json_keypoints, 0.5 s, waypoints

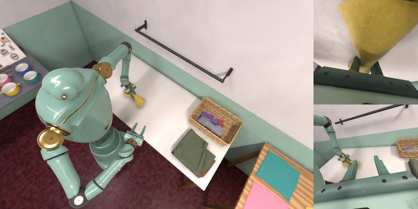R 383 47 344, 0 98 -21, 100 0 1, 48. L 145 434 23, 47 -16 -87, 33 94 0, 26. Base. Camera 568 -304 1288, -13 50 -86, 94 34 6
{"right": {"points": [383.1, -70.0, 368.7, 349.2, 47.3, 343.3, 417.6, 47.3, 343.9]}, "left": {"points": [88.5, 453.1, 127.4, 152.6, 455.6, 23.4, 137.5, 412.2, 23.2]}, "base": [0.0, 0.0, 0.000]}

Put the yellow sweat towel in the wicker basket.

{"right": {"points": [383.4, -69.8, 368.7, 349.5, 47.6, 343.3, 417.9, 47.6, 343.8]}, "left": {"points": [89.3, 453.4, 126.5, 151.1, 449.1, 22.5, 140.2, 418.5, 22.3]}, "base": [-0.1, 0.0, 0.000]}
